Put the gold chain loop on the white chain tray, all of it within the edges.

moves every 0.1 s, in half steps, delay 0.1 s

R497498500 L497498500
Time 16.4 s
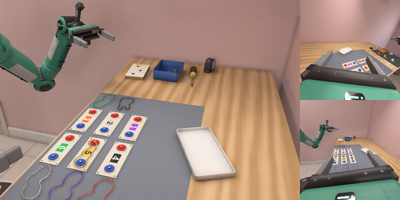C529 R434574340542512590590479461110e340625308 L455576491570511429429500430110e366643557

R497496500 L497500500
R497488500e501490502 Le494496495
R498480501e501480502 Le486492491
R498472501e501472502 Le479488488
R497468500e501468502 Le475486486
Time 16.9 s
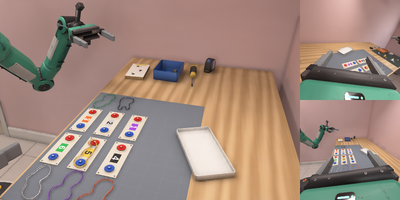C529 R434571340542512590590479461110e341623308 L455576491570511429429501430110e365643556

R497464500e501464502 Le474484485
R497464500e500464500 Le472482483
R497464500e500466500 L498498501e475482486
R497468500e501470502 Le479482488
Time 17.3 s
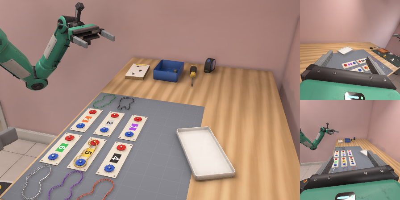C529 R434564340542512590590479461110e340615308 L455576491570511429429501430110e358639553

R497474500e501476502 Le484486489
R498484501e501484502 L499496498
hold
hold
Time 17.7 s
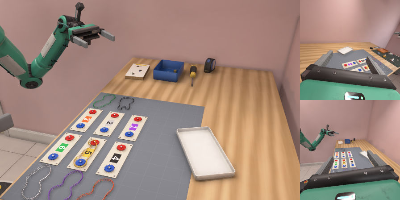C529 R434559340542512590590479461110e340610308 L455576491570511429429500430110e354636550

hold
R497496500
hold
L496500498500500500495
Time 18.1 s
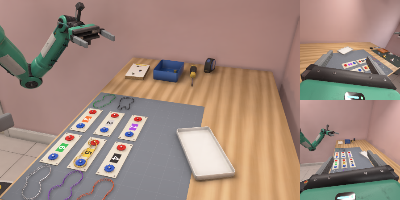C529 R434559340542512590590479461110e340610308 L455576491570511429429500430110e354636550

L498508484501504502500
L500518467505508504490
L501530444509512508500
L500540427513516510488
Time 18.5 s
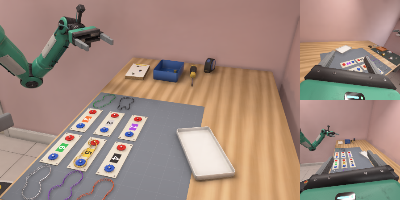C529 R434559340542512590590479461110e340610308 L455579486567514427426501433095e355636550

L501546412513520510500
L502552406516522511487
L499554403517524512500
L499554403517524512488
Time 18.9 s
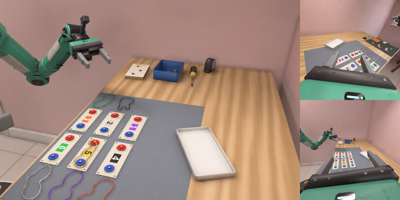C529 R434559340542512590590479461110e340610308 L456590466553528420417501445070e365633551

L501554402517522510500e571494472
L499552403519522508488e572498459
L499552403519524508500e571500452
L501552404518522507490
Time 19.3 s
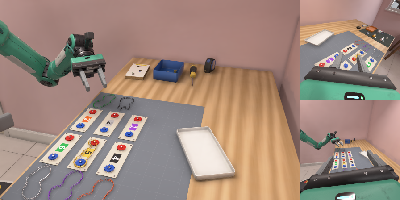C529 R434559340542512590590479461110e340610308 L456603445537542417408501460046e379631546

L500552407516520505500
L499552413515520506493
L498552421514516505500
L500552430511512502500
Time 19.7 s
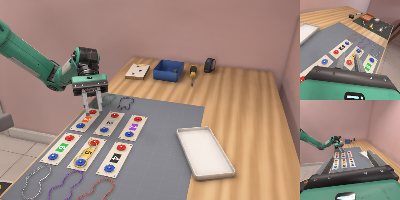C529 R434559340542512590590479461110e340610308 L456615425522554418403500474029e392631534

L499552438508510501500e515516446
L500548450504506502500
L499540466
L499528478500502500497
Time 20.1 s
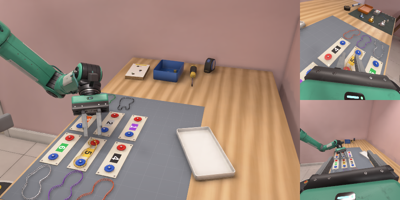C529 R434559340542512590590479461110e340610308 L456627412516558420402500480029e396634523

L497514490
hold
hold
hold
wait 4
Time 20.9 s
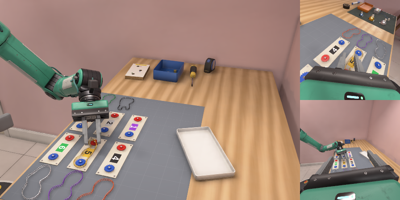C529 R434559340542512590590479461110e340610308 L456630410516558420402500481026e395635521

L498496501
L497496502
hold
L498498501
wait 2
L499502498502498499500
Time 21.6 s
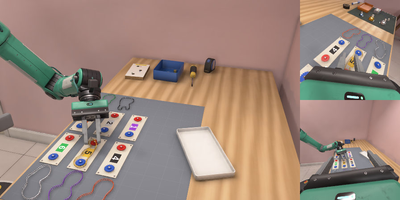C529 R434559340542512590590479461110e340610308 L456630410516558420402500481026e395635521

L499506498
L499508498
L499510498
L499510496
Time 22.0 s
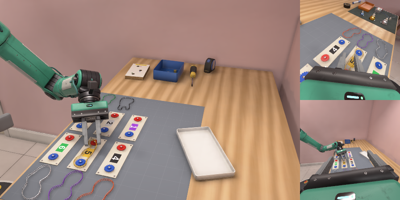C529 R434559340542512590590479461110e340610308 L456631410517559421402501480026e395636521

L499508496
L499508498
L499508498
L500508497
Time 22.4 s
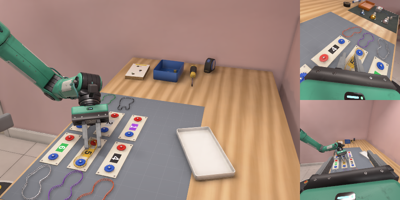C529 R434559340542512590590479461110e340610308 L456633409517559421402501480026e394636520

L500508497
L499508498
L498508501
L498508501
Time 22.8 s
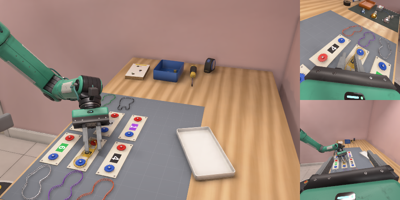C529 R434559340542512590590479461110e340610308 L457635408517559421402501480026e394637520

L498508501
L498506501
L498498501
hold
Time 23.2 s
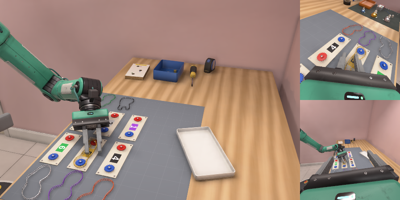C529 R434559340542512590590479461110e340610308 L456637408517558420402501480026e393637520

hold
hold
hold
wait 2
L498496501500500500474
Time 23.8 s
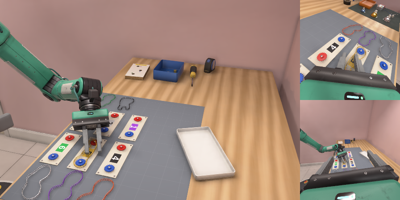C529 R434559340542512590590479461110e340610308 L456637408517559421402501480026e393637520

hold
L498498501
hold
L498496501
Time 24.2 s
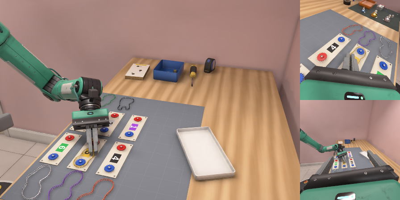C529 R434559340542512590590479461110e340610308 L456637408517559421402501480004e393637520

L494486502
L490474503
L484460502
L480448503
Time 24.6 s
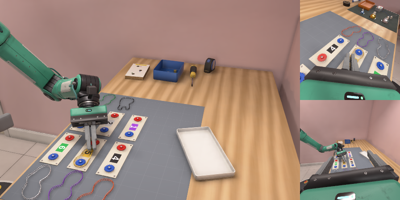C529 R434559340542512590590479461110e340610308 L455633409517559421402501480004e394636520

L472434503
L471422504
L480412503e535480484
L491408502501502502500e546474475
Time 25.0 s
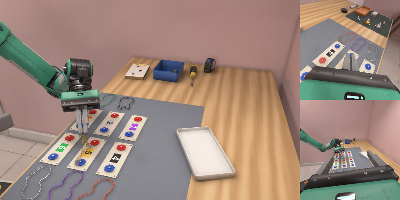C529 R434559340542512590590479461110e340610308 L450618409517559421402501479004e398634521

L497408500e550470473
L498414501
L496430501
L496448501
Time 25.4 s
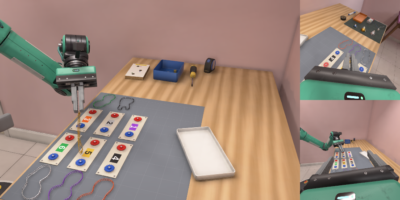C529 R434559340542512590590479461110e340610308 L450599409516559421402500480004e408627516

L498472501
L498490501
hold
L498498501
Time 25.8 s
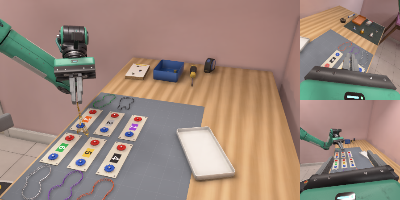C529 R434559340542512590590479461110e340610308 L450594409516559421402500480004e412624514

hold
hold
L513498500499498498500
L529496498499494498500
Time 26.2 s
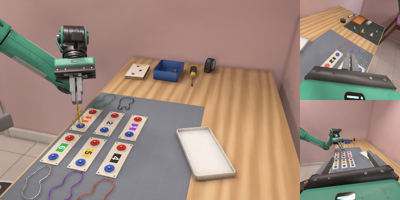C529 R434559340542512590590479461110e340610308 L450594409516559421402500480004e412624514

L546494495500492500500
L561494494498488501500
L580492493497486500500e518488471
L594492492499482498500e522484466
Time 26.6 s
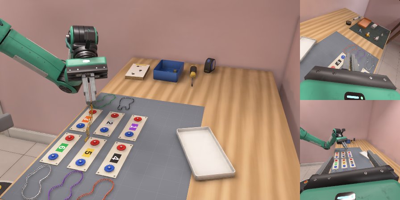C529 R434559340542512590590479461110e340610308 L462593408522558422404500473004e414622512

L603492490499480498500e526478465
L606494491497480500500e526476465
L606494491497480500500e526476461
L606496491499480498500e526472458
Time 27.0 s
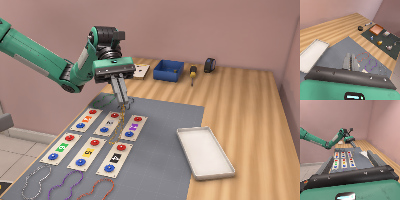C529 R434559340542512590590479461110e340610308 L485592405532557425408499460004e420618504

L607496489498480497500e526470458
L606498491498480497500e526468455
L606500491499478498500
L604502489499478498500
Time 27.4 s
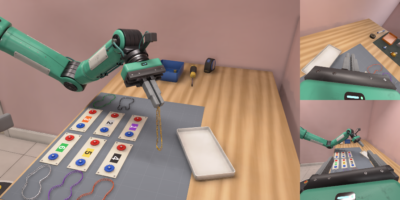C529 R434559340542512590590479461110e340610308 L509592403543556430415500447004e425611496

L603502490499480498500
L598502491499482498500
L584502492499484498500
L568502494499486498500
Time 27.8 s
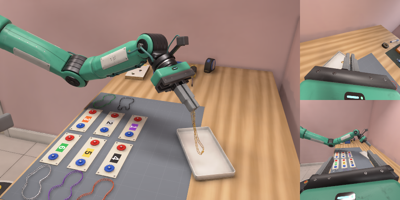C529 R434559340542512590590479461110e340610308 L531594401553556436423500436004e431601486

L549502496499488498500
L533500498499492498500
L514498499
hold
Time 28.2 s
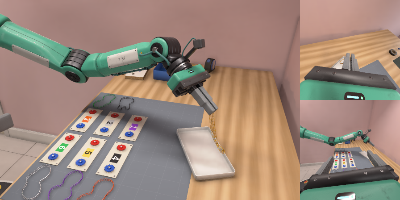C529 R434559340542512590590479461110e340610308 L541594400558555439428500431004e434594479

hold
L500498503
hold
hold
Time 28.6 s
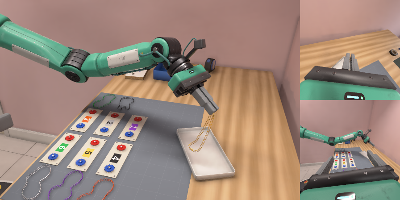C529 R434559340542512590590479461110e340610308 L542594400558555439428500431004e434593479

L498508504
L499522508
L501540514500498500500e490520497
L500554523
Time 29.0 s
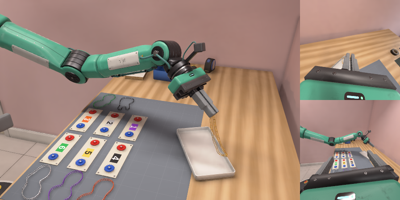C529 R434559340542512590590479461110e340610308 L542598401558555440428500431004e434594479

L497558532
L494552545
L492548549
L491546552
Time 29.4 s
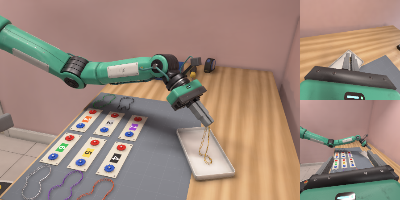C529 R434559340542512590590479461110e340610308 L541610408558555440428500430004e431602484

L490546550
L491546552
L492546549
L492546549
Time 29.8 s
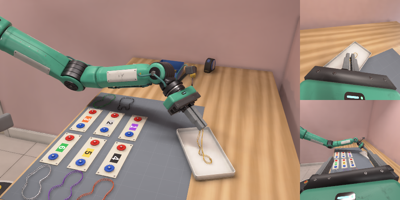C529 R434559340542512590590479461110e340610308 L540621419558555440428500430004e427609493

L492546546
L493544540e484520515
L494538529e486516505
L496528518
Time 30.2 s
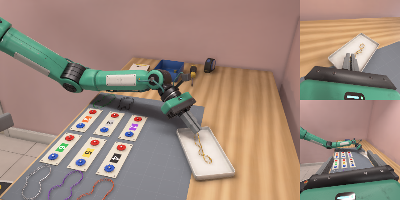C529 R434559340542512590590479461110e340610308 L538631428558555440428500431004e423614499

L497516510
hold
hold
hold
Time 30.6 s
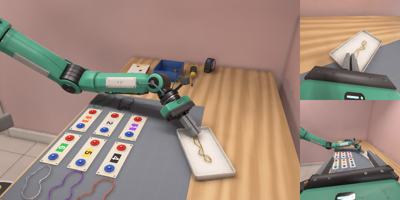C529 R434559340542512590590479461110e340610308 L538635430558555440428500431004e422616500

L497498502500500500522
hold
hold
hold
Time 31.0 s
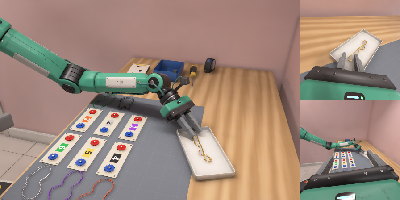C529 R434559340542512590590479461110e340610308 L538635430558555440428500431026e421616500

L498492501500500500503
L495480504
L490464507502500499506
L485450514
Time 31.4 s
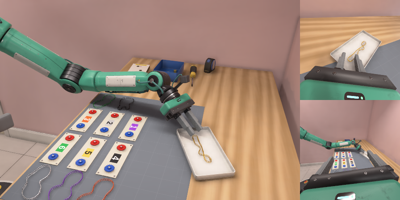C529 R434559340542512590590479461110e340610308 L538632431558555440428500431035e422616501

L480438520500500500511
L473432528
L465430534500500500512e495498534
L458430541e492500539
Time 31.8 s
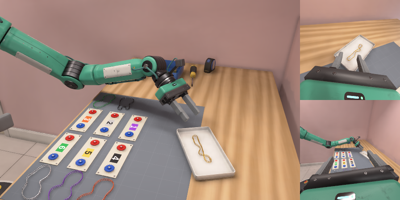C529 R434559340542512590590479461110e340610308 L533619435558555440428500430056e422615507

L457434542500500500508
L462442539
L468454531500502500504
L477466522
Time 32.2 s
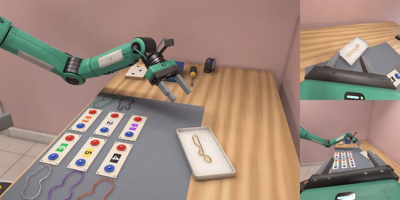C529 R434559340542512590590479461110e340610308 L525606444558555441429500430070e419615517

L485478514
L492490506
hold
hold
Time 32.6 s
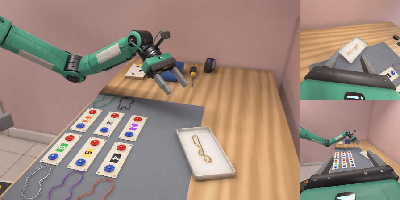C529 R434559340542512590590479461110e340610308 L522602446558555440428500431070e419614521

hold
hold
hold
hold
L498496501
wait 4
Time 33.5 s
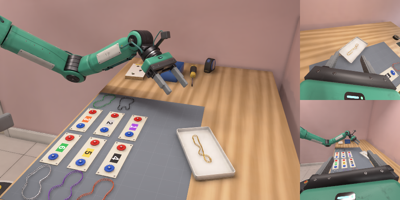C529 R434559340542512590590479461110e340610308 L522602446558555440428500431070e419614521

hold
hold
hold
hold
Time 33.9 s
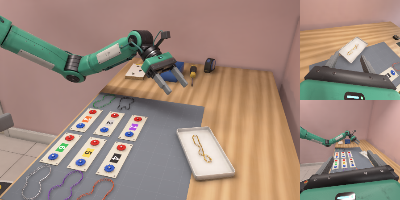C529 R434559340542512590590479461110e340610308 L522602446558555440428500431070e419614521

done
